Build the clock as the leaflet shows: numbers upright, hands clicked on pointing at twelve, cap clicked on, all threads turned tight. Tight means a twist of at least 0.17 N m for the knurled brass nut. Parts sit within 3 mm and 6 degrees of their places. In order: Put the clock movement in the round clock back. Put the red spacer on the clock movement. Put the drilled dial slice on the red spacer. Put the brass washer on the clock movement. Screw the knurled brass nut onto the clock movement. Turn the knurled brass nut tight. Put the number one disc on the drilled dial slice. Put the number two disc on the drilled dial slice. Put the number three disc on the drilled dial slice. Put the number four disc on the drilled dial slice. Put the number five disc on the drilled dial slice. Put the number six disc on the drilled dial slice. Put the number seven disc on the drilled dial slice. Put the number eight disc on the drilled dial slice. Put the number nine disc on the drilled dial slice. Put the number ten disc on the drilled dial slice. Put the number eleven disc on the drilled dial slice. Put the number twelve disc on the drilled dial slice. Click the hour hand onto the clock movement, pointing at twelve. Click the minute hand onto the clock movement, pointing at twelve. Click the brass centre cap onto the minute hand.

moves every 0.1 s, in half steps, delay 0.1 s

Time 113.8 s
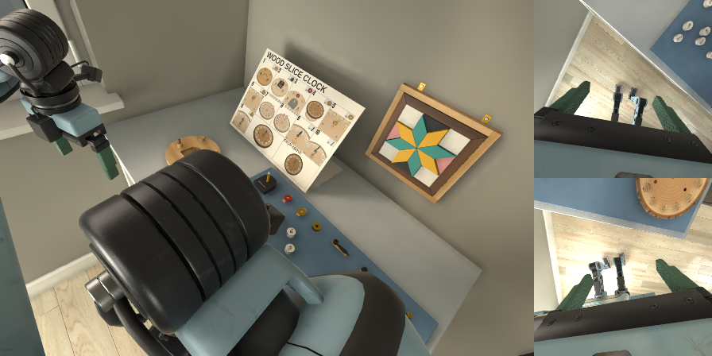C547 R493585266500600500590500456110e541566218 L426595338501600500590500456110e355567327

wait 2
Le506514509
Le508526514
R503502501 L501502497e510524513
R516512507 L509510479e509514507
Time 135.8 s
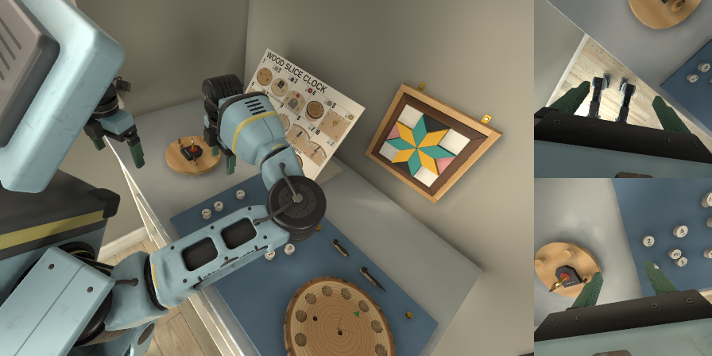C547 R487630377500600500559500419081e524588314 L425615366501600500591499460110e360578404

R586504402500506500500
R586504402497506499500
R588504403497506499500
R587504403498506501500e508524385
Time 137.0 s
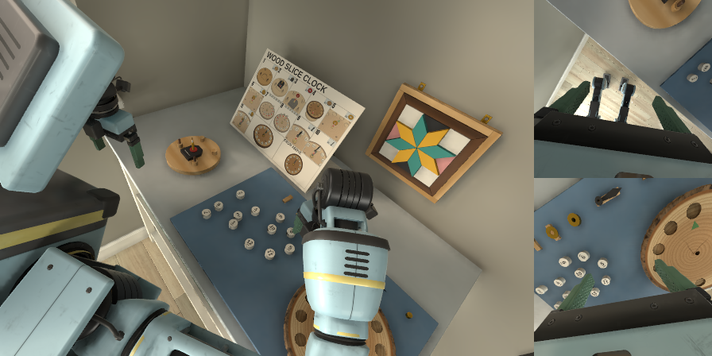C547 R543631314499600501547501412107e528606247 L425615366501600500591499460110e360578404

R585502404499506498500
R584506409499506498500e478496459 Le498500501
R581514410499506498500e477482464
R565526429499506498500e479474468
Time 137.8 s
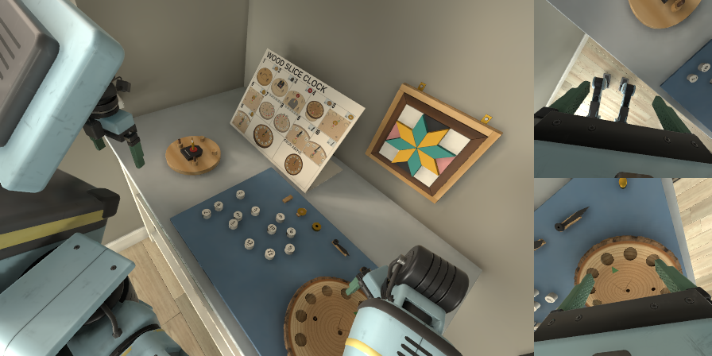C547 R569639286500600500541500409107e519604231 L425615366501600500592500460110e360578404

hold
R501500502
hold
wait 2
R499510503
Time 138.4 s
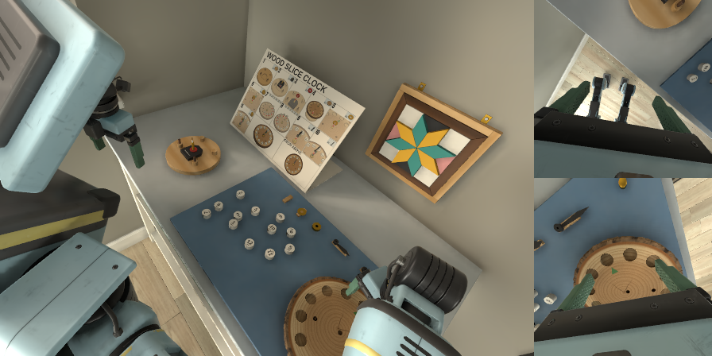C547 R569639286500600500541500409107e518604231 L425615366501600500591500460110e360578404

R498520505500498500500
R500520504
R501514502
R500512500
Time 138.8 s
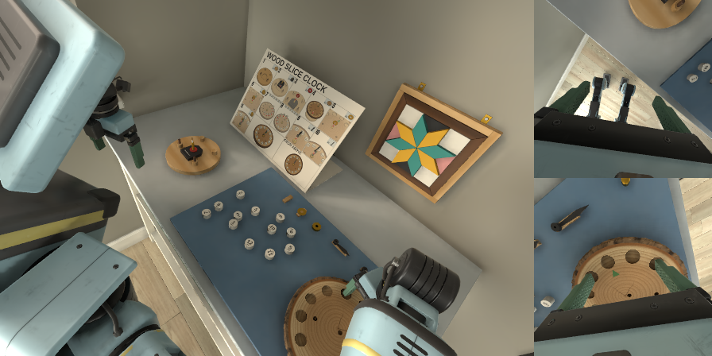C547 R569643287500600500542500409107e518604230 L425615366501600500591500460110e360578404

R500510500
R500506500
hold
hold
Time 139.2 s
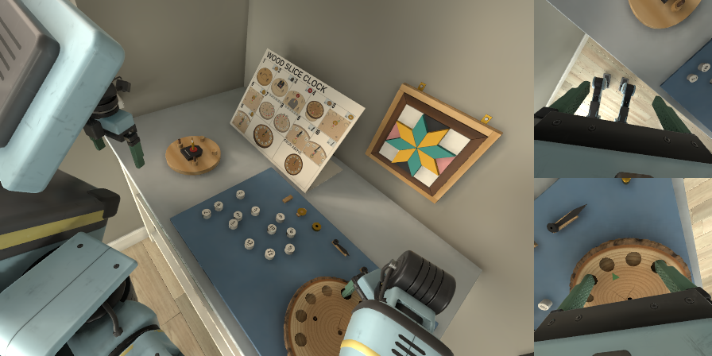C547 R569645287500600500542500409107e518604230 L425615366501600500591500460110e360578404

R500500500500500500460
R500500500500500500460
R500500500500500500460
R500500500500500500490
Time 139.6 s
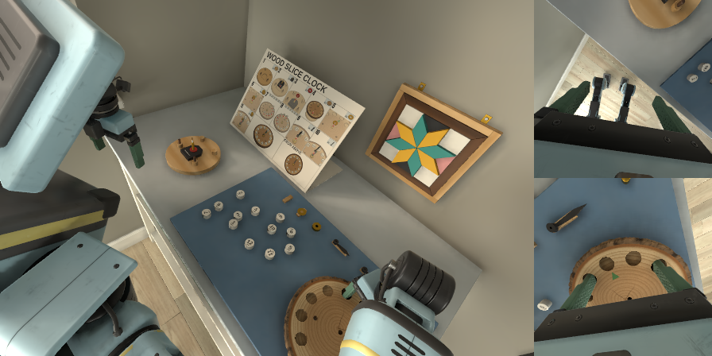C547 R569645287500600500542500409100e518604230 L425615366501600500591500460110e360578404

R500500500500500500490
R500500500500500500490
hold
R500494500
R500486500
R498474501
R497462503
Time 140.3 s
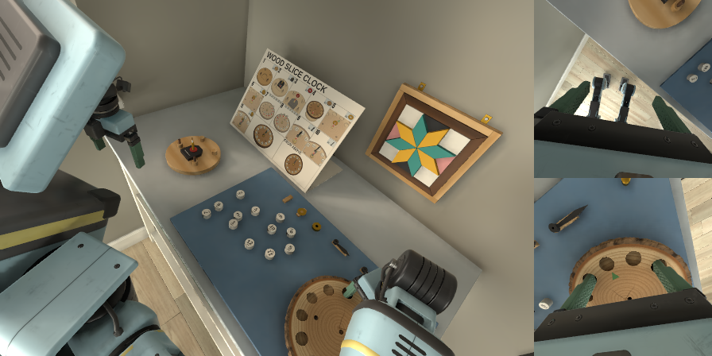C547 R569643286501600500542500409100e518604230 L425615366501600500591500460110e360578404

R487436516
R475420534e517486528
R454440559e519478531
R438472583e520488535
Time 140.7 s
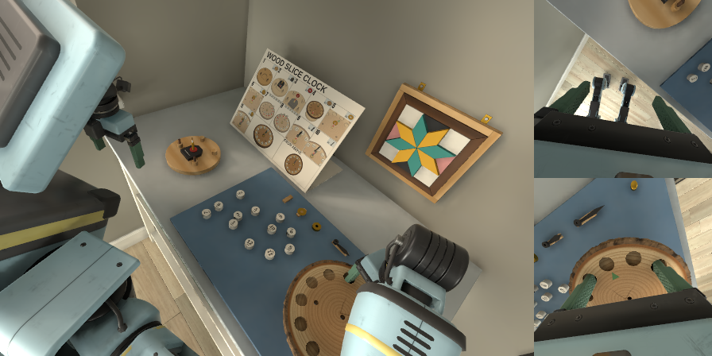C547 R565629292501600500542500409100e520603233 L425615366501600500591500460110e360578404

R431492592
R430498594
R430498594
R429498593499498503500
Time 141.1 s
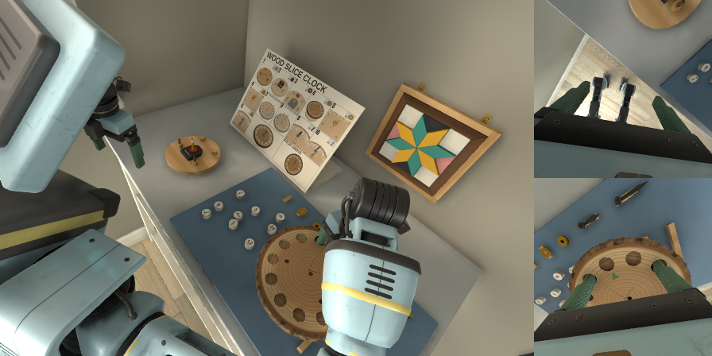C547 R550628312501600500542500409100e525602242 L425615366501600500591500460110e360578404

R429498593
R430498594e526514588 Le500502500
R430498594e521502586
R429496593e515496593
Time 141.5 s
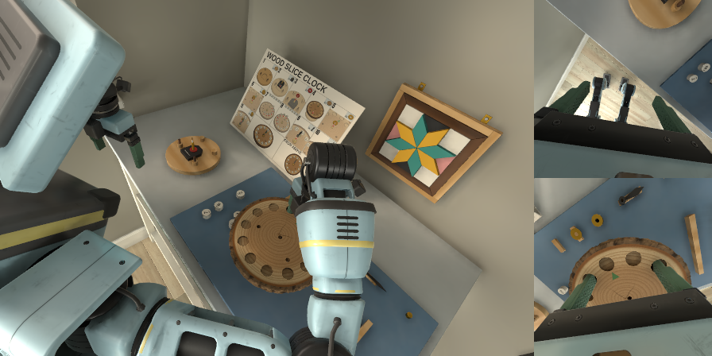C547 R535628332501600500542500409100e532607260 L425615366500600500591500460110e361578404

R431498592e510496595
R431498592e503486595
R429498593e496470594
R429496593e491454585
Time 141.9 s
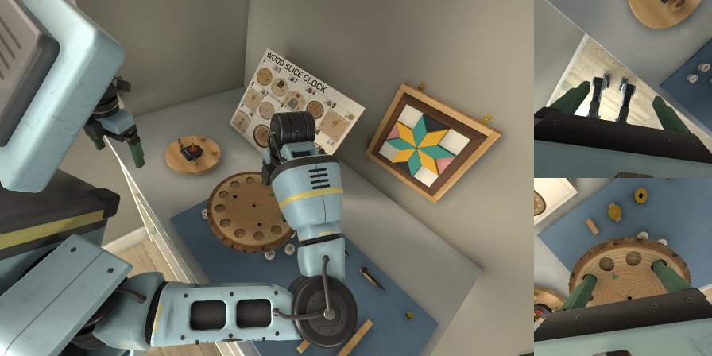C547 R520628352501600500542500409100e534605281 L425616366500600500591500460110e361578404

R429496593e483448588
R431496592e478462592
R431498592e472476597
R429500593e461470593 Le500500500
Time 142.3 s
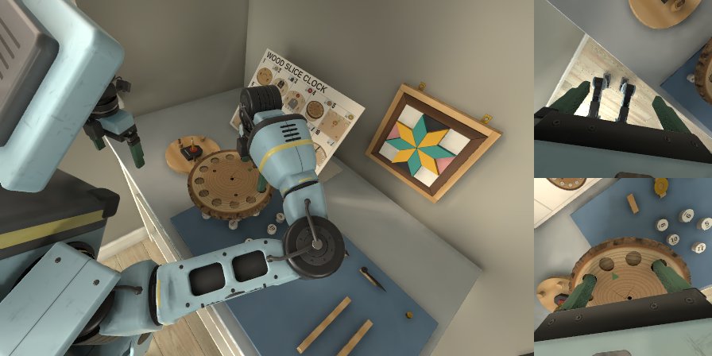C547 R504628372501600500542500409100e530596300 L425616366500600500591500460110e361578404

R430498594e454468591
R431496592501500502500e448480592
R431498592e440486593
R432498594
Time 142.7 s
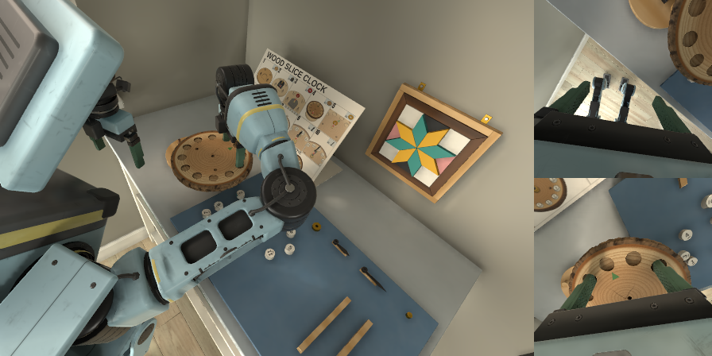C547 R489628392501600500542500409100e521590321 L425616366500600500591500460110e360578404

R432496594
R432498589
R446504571
R462508550
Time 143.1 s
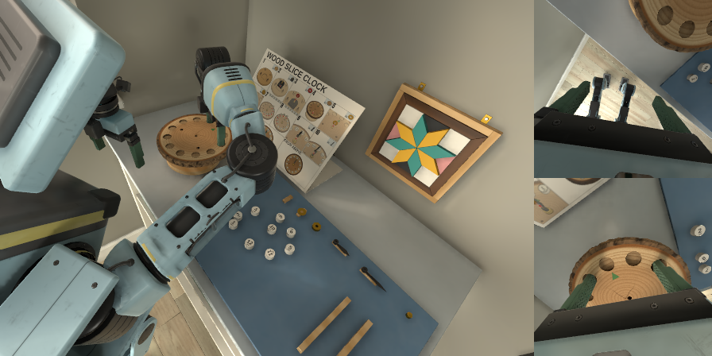C547 R474628412501600500542500409100e504588340 L425615366501600500592500460110e361578404

R482506526
hold
hold
hold
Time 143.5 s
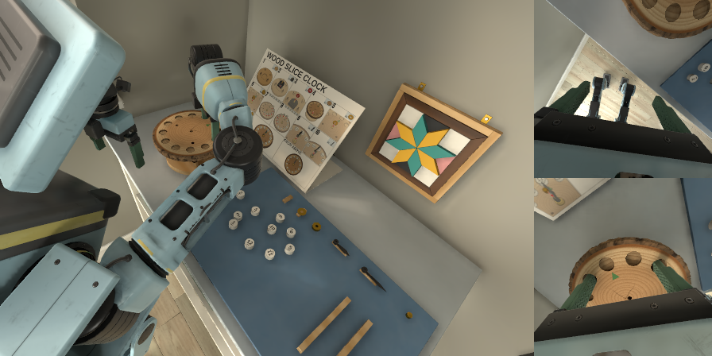C547 R471629417501600501542500409100e497589346 L425615366501600500591500460110e361578404

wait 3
R499500498
R499504498
R499514498
R499522498
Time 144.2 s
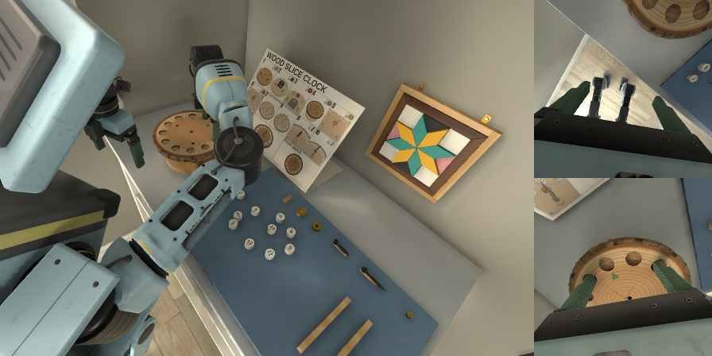C547 R471630417500600501542500409100e498589345 L425615366501600500591500460110e361578404

R499524498
R500520500
R500516500
R500516500
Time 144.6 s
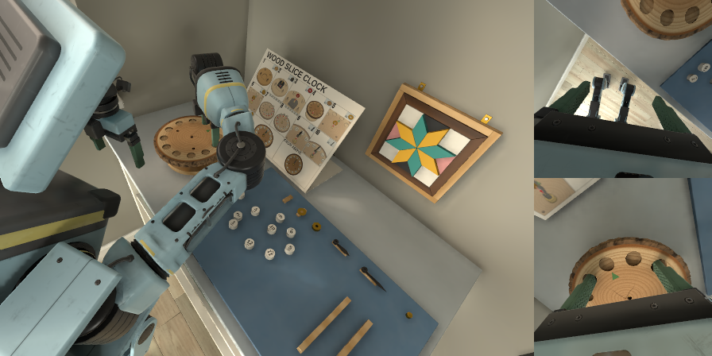C547 R471635416500600501542500409100e499592345 L425615366501600500591500460110e361578404

R500518500
R500518500
R499518498
R500520500
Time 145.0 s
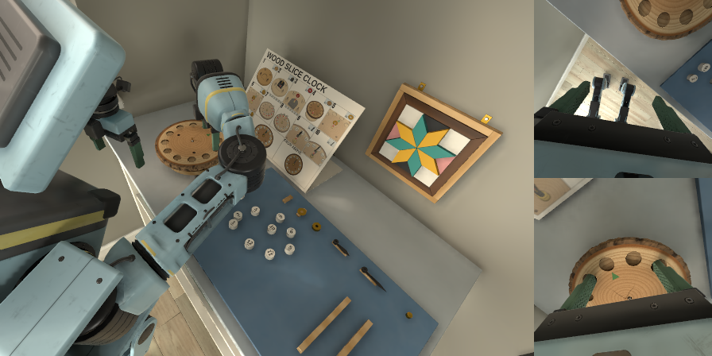C547 R471639416500600500543500410100e500594345 L425615366501600500591500460110e361578404

R500516500
R500512500
hold
hold
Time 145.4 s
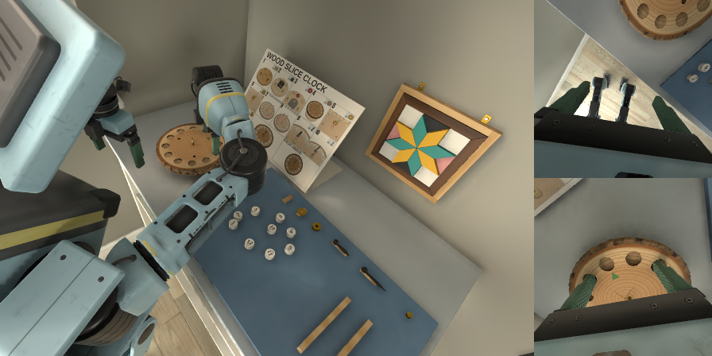C547 R471643416500600501543501410100e500596345 L425615366501600500591500460110e361578404

hold
R500504500499500498510
R500504500499500498507
hold
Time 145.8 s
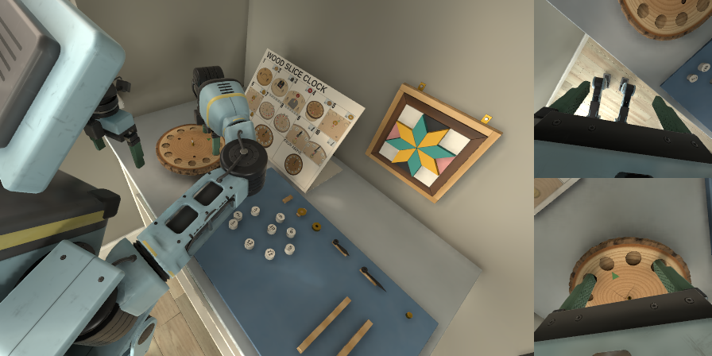C547 R471643416499600500543500410109e500596345 L425615366501600500591500460110e361578404

hold
R500490500
R500472500
R516462487500498500460
